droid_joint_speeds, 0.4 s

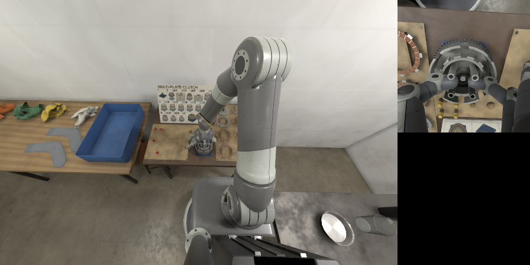R joints -4 33 17 129 -33 24 -52, 438 138 76, 0 0 -100, 0 100 0, 16, tips 0 -22 158, 30 112 168, 0 17 160, -30 101 173. Torso joints 845. Camera 10 159 875, 55 1 -84, 3 -100 0

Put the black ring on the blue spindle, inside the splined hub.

[0.00, 0.00, 0.00, 0.00, 0.00, 0.00, 0.00, 0.90, 0.000, -0.011, 0.004, 0.000, 0.001, 0.001, 0.000, 0.013, 0.005, 0.000, 0.000, 0.000, 0.000]
